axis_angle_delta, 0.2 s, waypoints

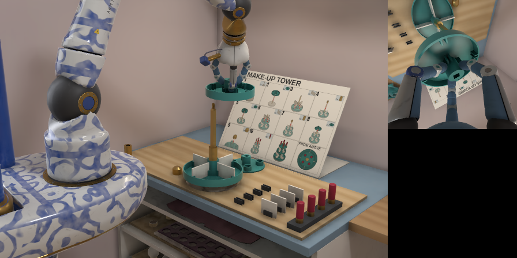R 557 61 317, 29 38 -88, 52 71 48, 28, tips 0 -20 144, 21 10 145, -20 10 145. Camera -367 -973 626, 58 76 -31, 79 -61 0

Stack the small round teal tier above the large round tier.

position: -2.5 2.6 -0.1; rotation: -0.27 0.43 -0.86 1.1; gripper: 1.4; thumb: 0.0 1.5 -0.7; index: -2.6 -1.1 -1.4; middle: 2.6 -1.0 -1.4
